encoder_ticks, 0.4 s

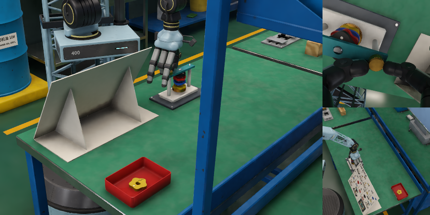R joints -21 16 12 127 -8 38 86, 483 251 977, 1 -3 -100, 68 -73 3, 20, tips 0 -23 158, 30 95 177, 0 20 160, -30 98 175. Torso joints 484. Base. Camera 1905 -309 1640, -83 31 -47, 34 94 2
1806,2232,2182,3488,1954,2483,3031,20,0,-23,158,30,95,177,0,20,160,-30,98,175,484,0,0,2048

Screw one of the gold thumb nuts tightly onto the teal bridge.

1866,2236,2246,3490,1933,2477,2734,28,0,-29,158,30,95,177,0,25,160,-30,99,174,484,0,0,2048
